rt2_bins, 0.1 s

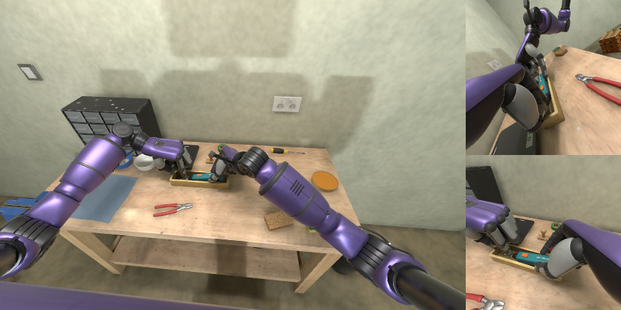R 750 162 69, -1 55 -84, 100 -1 -2, 14, tips 26 55 217, 26 112 219, 12 78 110, -18 76 98, -39 73 89. L 755 313 41, 2 -33 -94, -4 94 -33, 0, tips 36 -77 140, 30 -83 218, 11 -76 130, -18 -70 116, -39 -68 105. Camera 141 7 753, 74 7 -67, 9 -100 0

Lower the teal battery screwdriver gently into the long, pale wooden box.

0 128 129 127 127 127 128 255 126 116 133 126 140 133 128 128 128 128 128 128 128 128 128 128 128 128 128 128 128 255 128 128 128 128 128 128 128 128 128 128 128 128 128 128 128
